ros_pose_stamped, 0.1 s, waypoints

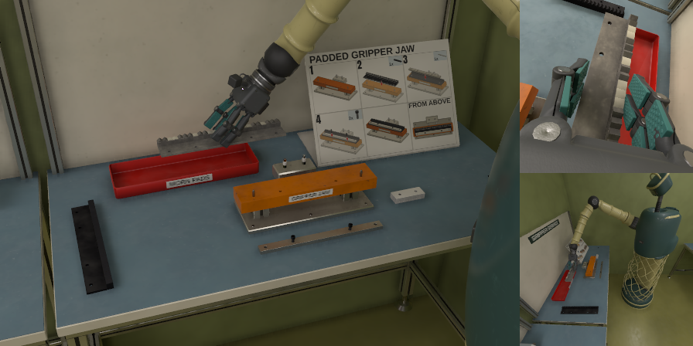R 895 -273 167, 43 56 -71, 79 -62 -1, 55. Camera 49 793 936, 47 -69 -55, -83 -56 -1
pose: {position: {x: 0.8954, y: -0.2730, z: 0.1668}, orientation: {x: -0.832, y: -0.403, z: -0.340, w: 0.171}}
gripper: {position: 0.0554}

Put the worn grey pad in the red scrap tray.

pose: {position: {x: 0.9756, y: -0.2663, z: 0.1671}, orientation: {x: -0.833, y: -0.400, z: -0.343, w: 0.168}}
gripper: {position: 0.0455}
